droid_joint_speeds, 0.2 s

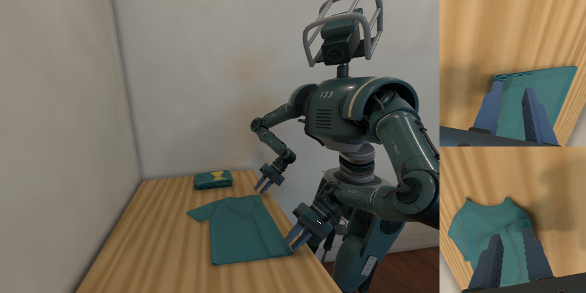R joints 56 51 -123 137 -13 -86 22, 304 -181 42, 68 1 -73, -73 2 -68, 24. L joints 47 60 -114 137 -18 -80 15, 306 216 38, 70 2 -72, 72 -1 70, 24. Torso joints 448. Base. Camera 552 817 510, -7 -97 -23, -99 9 -7

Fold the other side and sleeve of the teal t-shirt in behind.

[0.16, 0.11, 0.11, 0.28, 0.38, -0.04, -0.17, 0.71, 0.17, 0.12, 0.11, 0.29, 0.46, -0.05, -0.23, 0.71, 0.000, 0.000, 0.000, 0.00]
